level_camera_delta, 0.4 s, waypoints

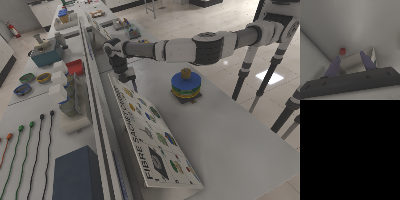R -180 476 543, 6 98 -20, 98 -2 21, 62. Base. Camera 563, -11 70 71, 99 16 0

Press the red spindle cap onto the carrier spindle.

R470530479498507501500 B500500500
